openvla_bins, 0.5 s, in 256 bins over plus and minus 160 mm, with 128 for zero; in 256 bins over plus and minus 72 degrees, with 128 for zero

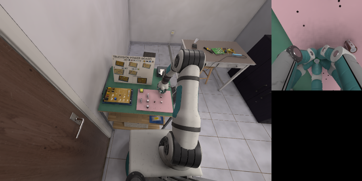R 259 10 1046, 0 58 81, -98 15 -11, 7, tips 0 -11 146, 11 -3 146, 7 9 146, -7 10 147, -11 -4 146. Base. Camera 897, 0 -58 -82

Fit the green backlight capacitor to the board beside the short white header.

128 121 118 128 128 128 56 128 137 118 116 132 113 121 118 112 135 118 112 140 131 113 128 128 128
